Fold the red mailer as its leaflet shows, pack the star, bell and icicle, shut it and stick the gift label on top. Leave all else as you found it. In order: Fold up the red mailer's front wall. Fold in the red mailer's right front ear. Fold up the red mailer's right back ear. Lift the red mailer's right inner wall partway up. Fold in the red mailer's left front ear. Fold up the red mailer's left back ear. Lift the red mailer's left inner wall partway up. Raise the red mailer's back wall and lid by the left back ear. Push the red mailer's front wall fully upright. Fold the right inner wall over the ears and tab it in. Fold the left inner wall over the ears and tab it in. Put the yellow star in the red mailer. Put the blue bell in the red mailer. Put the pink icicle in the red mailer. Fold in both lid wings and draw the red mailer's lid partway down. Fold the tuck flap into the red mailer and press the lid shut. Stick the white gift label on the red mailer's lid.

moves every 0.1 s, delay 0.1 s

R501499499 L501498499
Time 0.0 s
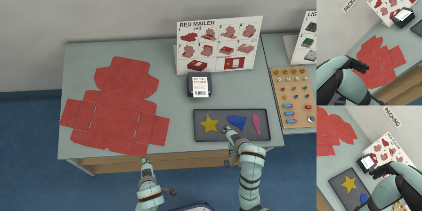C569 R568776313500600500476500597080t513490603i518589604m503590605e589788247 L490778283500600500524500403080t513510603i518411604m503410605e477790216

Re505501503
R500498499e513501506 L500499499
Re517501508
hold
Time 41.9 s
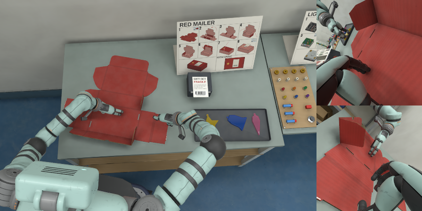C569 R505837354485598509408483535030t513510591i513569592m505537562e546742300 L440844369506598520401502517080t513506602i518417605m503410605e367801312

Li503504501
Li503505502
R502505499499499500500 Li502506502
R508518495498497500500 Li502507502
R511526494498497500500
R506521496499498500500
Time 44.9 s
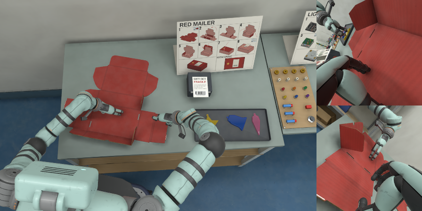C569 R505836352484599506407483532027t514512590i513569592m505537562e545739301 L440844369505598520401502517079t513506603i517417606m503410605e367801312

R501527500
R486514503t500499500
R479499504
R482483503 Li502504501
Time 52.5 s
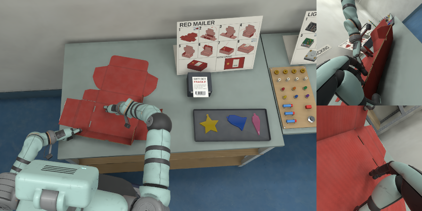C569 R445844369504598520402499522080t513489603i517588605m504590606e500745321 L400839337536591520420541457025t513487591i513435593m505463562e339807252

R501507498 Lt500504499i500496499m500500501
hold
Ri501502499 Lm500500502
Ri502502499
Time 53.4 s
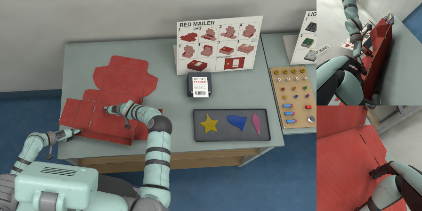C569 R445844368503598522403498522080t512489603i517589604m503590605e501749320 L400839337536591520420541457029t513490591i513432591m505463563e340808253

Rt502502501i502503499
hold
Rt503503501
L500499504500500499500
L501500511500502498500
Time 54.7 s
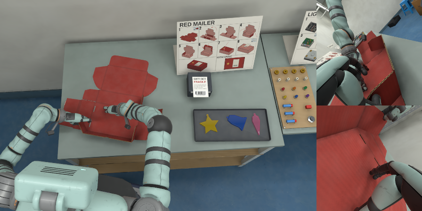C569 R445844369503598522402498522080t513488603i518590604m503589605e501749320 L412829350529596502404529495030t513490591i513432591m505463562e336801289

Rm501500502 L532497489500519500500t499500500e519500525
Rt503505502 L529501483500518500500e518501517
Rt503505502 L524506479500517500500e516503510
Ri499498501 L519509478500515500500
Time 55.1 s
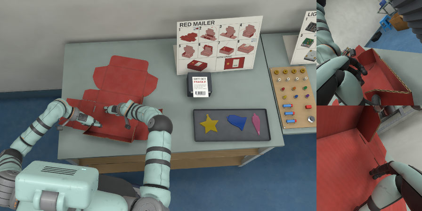C569 R445844369502598522402498522080t513489603i518590604m504590606e501749320 L426830343527596493407528525030t512490591i513432591m505463562e345801301

L513511480500511500500
L509511483
Rm501500500 L505509487t501500500
Ri500499500 L502507491
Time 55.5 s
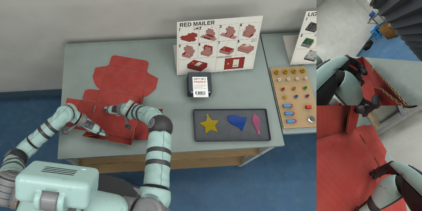C569 R445844369502598522402498522080t513489603i517589604m504590606e501749320 L431835335526596491410528534030t512490591i513432591m505463562e348804299

L501504495
hold
Rt503505502i501501500 L500500499
hold
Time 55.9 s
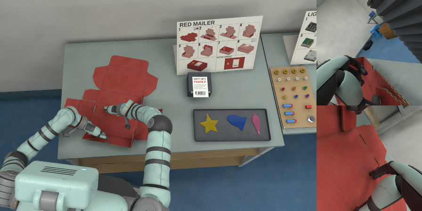C569 R445844369503598522402498522080t513489603i517587605m504590605e501748320 L431836334526596491410528534030t513490591i513432591m505463562e348804298

L500499500t501500500
Ri501501500
Rm500500501 L498494508500499500500
L493485520500497500500
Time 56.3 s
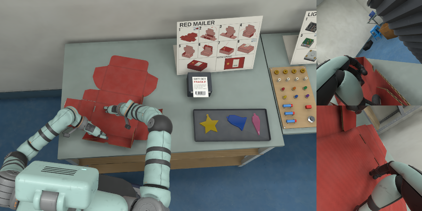C569 R445844369503598522403498522080t513490603i518589604m504590605e501748320 L431836334526596491410528534030t513490591i513432591m505463562e348804298

L485481530500491500500
L476483536499482500500
L469487532500477500500e483496490
L463490522500478500500e480498480
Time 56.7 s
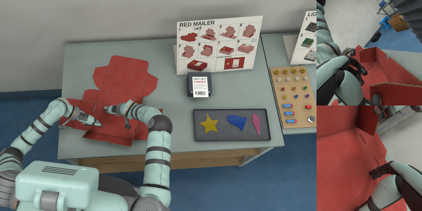C569 R445844369503598521402498522080t513489603i518589604m504590605e501748320 L422829348527596495405528515030t513490591i513432591m505463562e344800301

L472498525500484500500e490498492
L493509540e513499517
L504516553502497501500
L501517558505496503500
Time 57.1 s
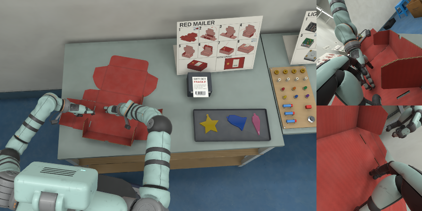C569 R445844368503598522402498522080t513489603i518589604m503590605e501749320 L414830363528596500404528497030t513490591i513432591m505463562e342799301

L491516557510493505500
L480515554514491508500
L478518544514491508500
Ri501501500 L484524530510493506500
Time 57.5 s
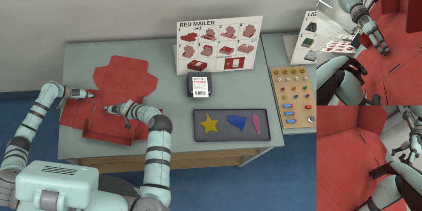C569 R445844369503598522402498522080t513489603i518589604m503590605e501748320 L408838387519597517403521490030t513490591i513432591m505463562e352797312

L492522517506496504500
L498511507
hold
hold
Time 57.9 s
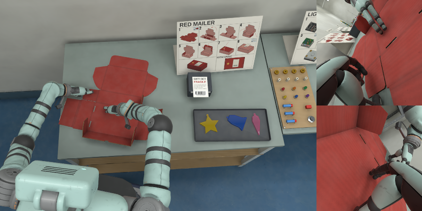C569 R445844369503598522402498522080t513489603i518589604m503590605e501748320 L404845394514596524402518487030t513490591i513432591m505463562e356797314

hold
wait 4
L501504500500500501500
L502508499
L504506499
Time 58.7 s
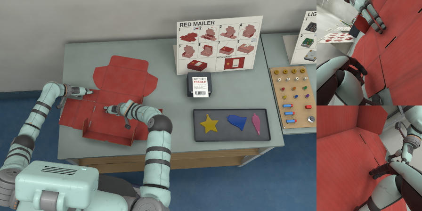C569 R445844369503598522402498522080t513489603i518589604m503590605e501748320 L404846394514596525402517487030t513490591i513432591m505463562e356797314

L505502499
Rm501499501 L507502499t500501500
L507502499t501500500
L505502499t501500500
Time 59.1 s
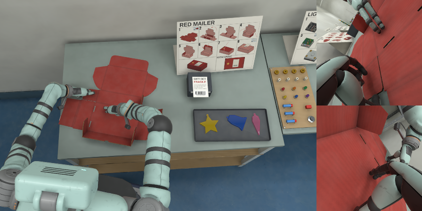C569 R445844368503598522402498522080t513489603i518589604m503590605e501748320 L406847394513596525402516487030t512490591i513432591m505463562e357797314

L504501499
L504499499
Rt502505502 L503496499
L503492500t503499500
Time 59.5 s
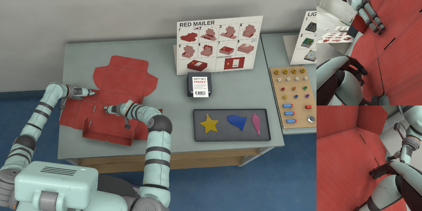C569 R445844369503598522402498522080t513489603i518589604m504589605e501748320 L407847393513596525402516487031t511491591i513432591m505463562e357797314

Ri500500499 L503490500
L504489499t503498499
Rm500500501 L505489498
L506487498t503497499
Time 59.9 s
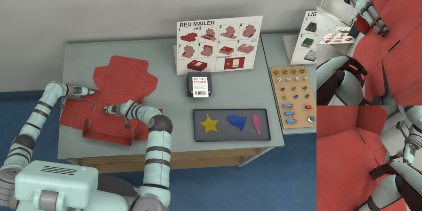C569 R445844369503598522403498522080t513489603i518589604m504589605e501748320 L407843394513596525402517487032t512492592i513432591m505463562e356797314

Rt502506502i500499501 L508486498
Ri500500501 L510485498t504496498
L513484497
Rt503506502 L517484497t504496498
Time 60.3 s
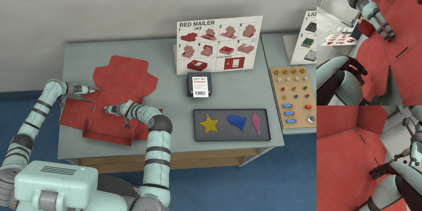C569 R445844369503598522402498522080t512489603i518589604m503589605e501748320 L409838393513596525402516487031t512491591i513432591m505463562e355796314

R501506499 L517486497
L505491499
L491498502
Rm501500501 L480511504t501501500
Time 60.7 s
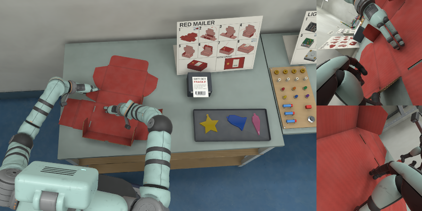C569 R445844368503598522402498522080t512490603i518589604m503590605e501748320 L414832392513596525402516487027t514487590i513432591m505463562e355795315

Ri500499500 L476524505t500502500
L482531503501500500500t498503501
L493530501
L507517500
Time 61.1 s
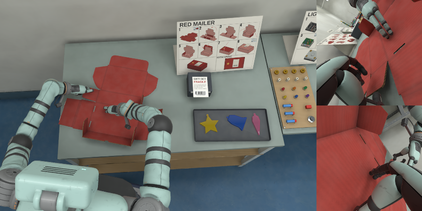C569 R445844369503598522402498522080t513490603i518589604m503590605e501748320 L405841394514596525402517487028t515489590i513432591m505463562e354796314

Rt503505501 L517503499t499501500
L517493498t499500500
L514487498
Ri500499500 L513481498499499500500
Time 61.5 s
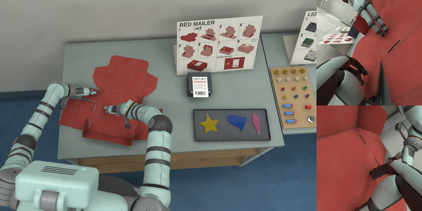C569 R445844369503598521402498522080t513489603i518589604m503590605e501748320 L410844394513596526402517487030t513490591i513432591m505463562e358797314

Rt503506502i500498501 L516476498497499500500
Ri500497501 L522477497497499499500
Ri500495501 L527481496497499499500
Ri500495501 L531488495497499500500
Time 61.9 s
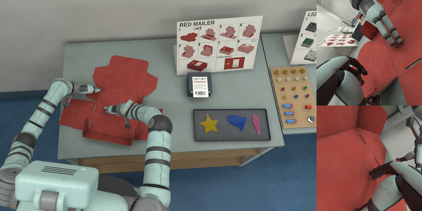C569 R445844369503598522402498522080t513489603i518588604m503590605e501748320 L419835392513597522403517485030t513490591i513432591m505463562e359795317

Ri500495501m501500500 L533496495497499500500
Ri500494502 L532504495498499499500
Rt503507502i500492502 L530511494
Ri500491502 L525516495t500500499
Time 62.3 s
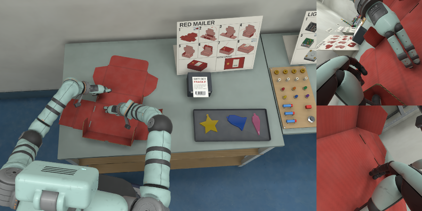C569 R445844369503598521402498522080t513489603i518588604m504589605e501748320 L431834390513597519403517483030t513490591i513432591m505463562e365796319

Ri500490502 L519518496
Ri500489502 L512517497
Ri500488503m501501500 L507515498
Ri500487503 L503508499
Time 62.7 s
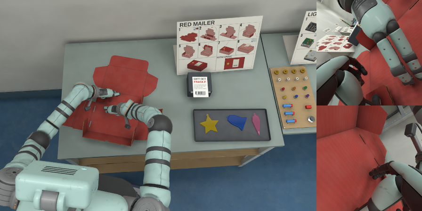C569 R445844369503598521402498522080t513489603i518587604m504589605e501748320 L440842389513597519403517483030t513490591i513432591m505463562e373798318

Rt503508502i500487503
Rm500501500 L500500500
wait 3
Rt504509502
L499497500
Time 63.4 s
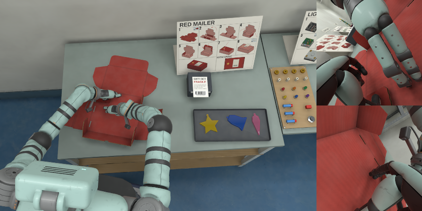C569 R445844368502598521402498522080t513489603i517587605m504590605e501748320 L441844388513597519403517483029t513490591i513432591m505463562e373798318

Rt504510503 L493485501e495499500
L485472503
Ri501487503 L474469505
Rt504509502m499500500 L465474506t500501500
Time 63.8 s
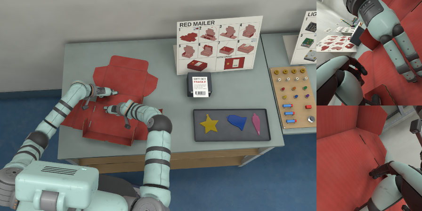C569 R445844369503598521402498522080t513490603i517587605m504590605e500748320 L436836389513597519403517483029t513490591i513432591m505463562e370797318

L461481508
Rt503508501 L460487505
L460489487499501500500
Rt503507501 L458492470498502500500
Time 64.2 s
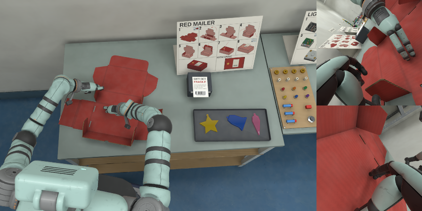C569 R445844369503598521402498522080t513490603i517587605m503590605e501748320 L419828391514597519403517483030t513490591i513432591m505463562e358794318

Rt503505501 L452504471496506500500
Rt503503500 L450516480493510500500
L468513491494508499500
hold
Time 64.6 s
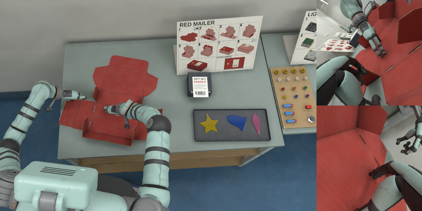C569 R445844369503598521402498522080t513491603i517586605m503590605e500748320 L398831380515598512402516491030t513490591i513432591m505463562e343794309

L500500499
Ri501488502
L501499500
hold
Ri502488502
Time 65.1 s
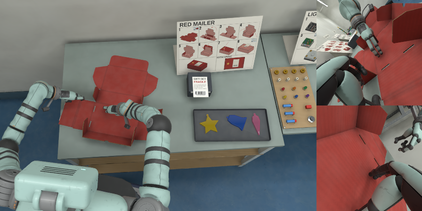C569 R444844369503598521402498522080t513491603i517586605m503590605e500748320 L398831379516598510402517493030t513490591i513432591m505463562e342793309

hold
Rt502504501
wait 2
L477510494496505501500
L456522490493510500500
L460529491494509500500
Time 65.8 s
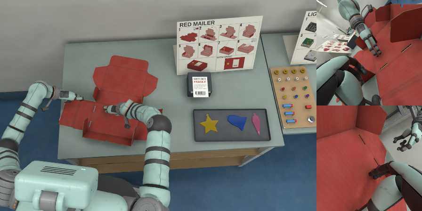C569 R444844369503598521403498522080t513490603i518586605m503590605e500748320 L394834378516598507401516495030t513490591i513432591m505463562e340793309

L475530494496507500500
Rt502504500 L489523497
L498513499499501501500
L503505499
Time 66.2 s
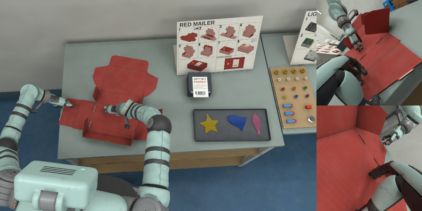C569 R444844369503598521403498522080t513490602i518586605m503590605e500748320 L381847375517598499402517505030t513490591i513432591m505463562e342792310

Rt501503501 L506502499
L507501499
L508501499
L506501499t501500500
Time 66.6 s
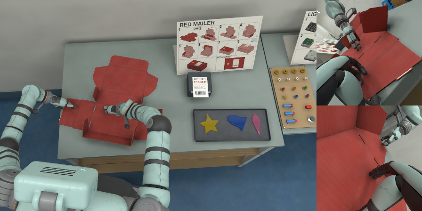C569 R444844369503598521403498522080t513490602i518586605m503590605e500748320 L382847375516599499401516505030t512490591i513432591m505463562e342793310

L504501499
L504498499
L503495499
Rt501504501 L503491500
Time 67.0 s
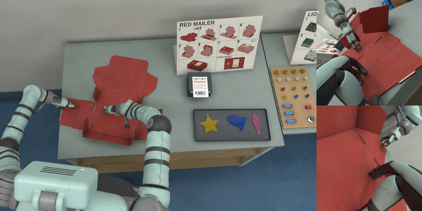C569 R444844369503598521403498522080t513490603i518586605m503590605e501748320 L384846375516599499401516505030t513491591i513432591m505463562e342793310

L503489500
Rt501504500 L503489499
L504489499
L506487499t501498499
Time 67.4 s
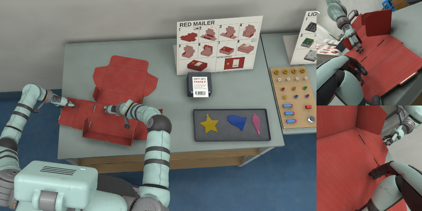C569 R444844369503598521403498522080t513490603i518586605m503590605e501748320 L384843375516599499401516505031t513491591i513432591m505463562e341792309

L508485499e499501499
L510484498
L513484497t501497499
L516484497
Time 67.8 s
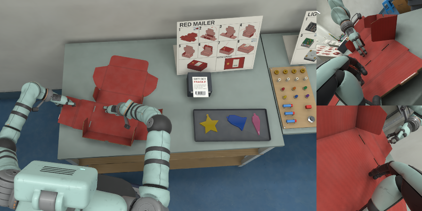C569 R444844369503598521403498522080t513491602i518586605m503590605e501748320 L386837374516599499401516505031t513492591i513432591m505463562e339792309

L517485497t501496499
L506489499t500496499
L492496501
L480510504t499501500
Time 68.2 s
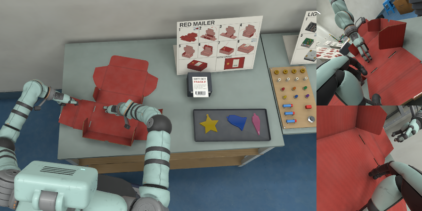C569 R444844369503598521403498522080t513491602i518586605m503590605e501748320 L390831374516599499401516505028t514489590i513432591m505463562e338791310

Ri501488503 L475525505
L483532503
L495530500
L509518498t500501500
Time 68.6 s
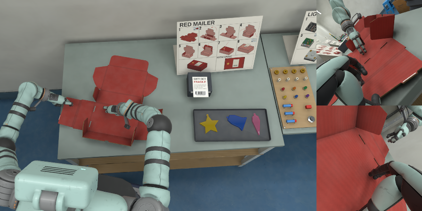C569 R445844369503598521403498522080t513491602i518586605m503590605e501748320 L381843375517599499402517505029t513489590i513432591m505463562e341793310

L520503497
L520487497
L515474497
L516462497
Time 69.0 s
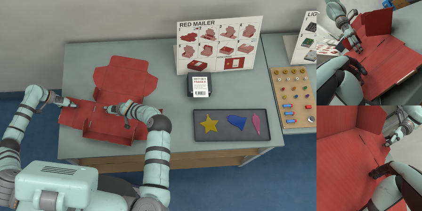C569 R445844369503598521403498522080t513491602i517586605m503590605e501748321 L387843374516599499401516505030t513490591i513432591m505463562e342794309

Rt502502501 L522454496
L530456494
L535461493
L540468493
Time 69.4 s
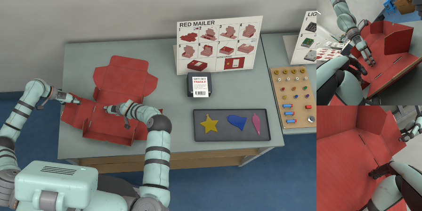C569 R444844369503598521403498522080t513491602i517585605m503590605e501748320 L399824372516599499401516505030t513490591i513432591m505463562e339789312

L545475492
Rt502503500 L548484491e522504511
L543491492
L506496499
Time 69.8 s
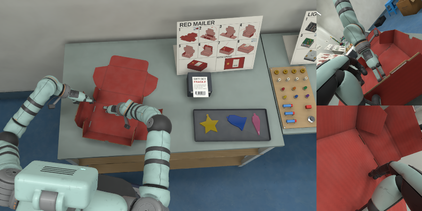C569 R444844369503598521403498522080t513491603i517585605m503590605e501748320 L416815369516599499401516505030t513490591i513432591m505463562e344789316

L465502507
L446510510
L444516510
L450514510
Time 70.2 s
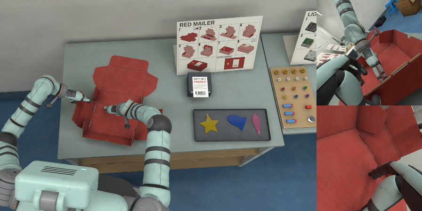C569 R445844369503598521403498522080t513492602i518586605m503590605e500748320 L407816371517599499402517505030t513490591i513432591m505463562e340788314

L460505508
L478483505
L497465504501500501500
Ri502489502 L518472513504502503500
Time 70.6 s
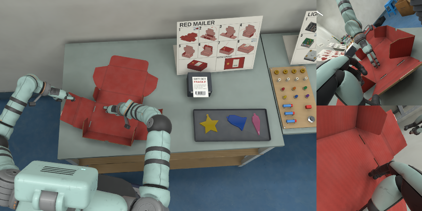C569 R444844369503598521403498522080t513491602i518585605m503590605e501748320 L389815374517599499402517505030t513490591i513432591m505463562e333782313

L533490523506504505500e529497527
L540504529507505506500
Rt503502501 L542513531508505506500
Ri501488502 L541517530508505506500
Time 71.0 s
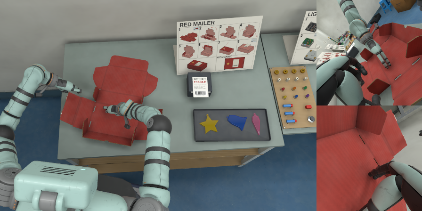C569 R445844369503598521403498522080t513491602i518586605m503590605e501748320 L401811383511599506401510511030t513490591i513432591m505463562e343781322

L538520528508504506500
L529526520506503505500
Rt502503500 L518530511504502503500
L508520505
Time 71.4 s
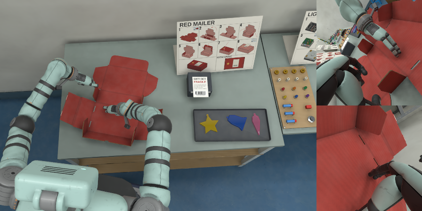C569 R444844369503598521403498522080t513491602i518585605m503590605e500748320 L416821395504599515402501518030t513490591i513432591m505463562e362780330

hold
hold
hold
hold
